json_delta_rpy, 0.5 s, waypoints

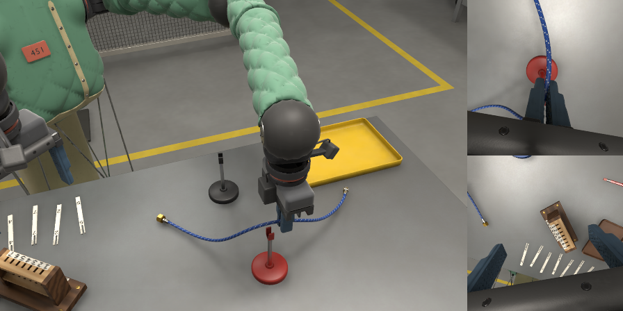R 728 -400 289, 0 0 -100, 0 -100 0, 110. L 983 -115 132, 0 0 -100, 81 -59 0, 5. Camera 1226 -544 714, -48 59 -65, 80 60 -5

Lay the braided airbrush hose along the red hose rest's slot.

{"right": {"position": {"x": 0.1, "y": -0.1, "z": -0.1}}, "left": {"position": {"x": 2.5, "y": 0.0, "z": -22.3}, "grip": 0.00}}
